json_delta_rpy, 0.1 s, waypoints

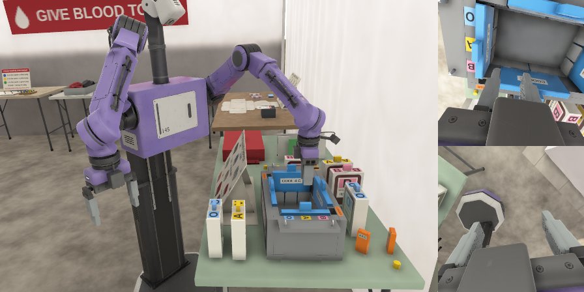R 374 -406 323, 0 0 -100, 0 -100 0, 94. L 596 155 253, 1 1 -100, -63 78 0, 34. Base. Camera 1016 -671 724, -66 66 -36, 72 69 -5

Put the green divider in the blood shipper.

{"right": {"position": {"x": -0.9, "y": 0.2, "z": 0.6}, "rotation": {"roll": 0.0, "pitch": -0.1, "yaw": 0.0}}, "left": {"position": {"x": -17.4, "y": 30.0, "z": 0.0}, "rotation": {"roll": 0.1, "pitch": 0.2, "yaw": 0.0}}}
